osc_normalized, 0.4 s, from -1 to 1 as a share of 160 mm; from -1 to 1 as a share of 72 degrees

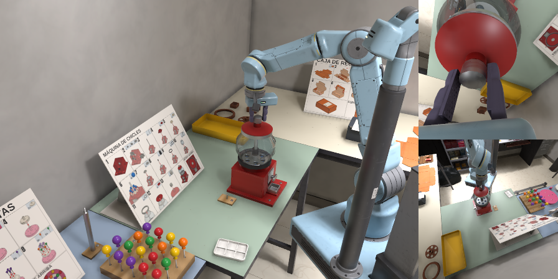R 436 236 302, 0 0 -100, 23 97 0, 35. Base. Camera -616 843 918, 80 -33 -50, -38 -92 0

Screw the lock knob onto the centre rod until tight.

[-0.077, -0.015, 0.000, 0.003, 0.000, 0.628, 0.04, 0.000, 0.000, 0.000]
